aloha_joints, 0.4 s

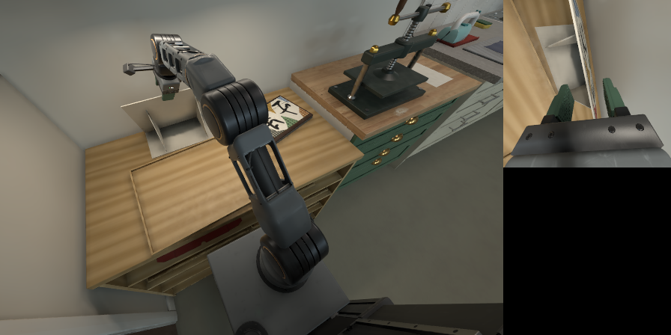R joints -8 37 61 13 51 -91, 702 121 275, 49 24 -84, 86 0 51, 50. Torso joints 448. Base. Head -27 54. Camera 5 133 666, 52 -27 -81, -46 -89 0
[-0.136, 0.644, 1.056, 0.223, 0.898, -1.589, 0.53, 0.448, 0.000, 0.000, 0.000, -0.476, 0.943]

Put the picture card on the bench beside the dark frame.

[-0.130, 0.708, 1.021, 0.232, 0.871, -1.604, 0.53, 0.448, 0.000, 0.000, 0.000, -0.476, 0.942]
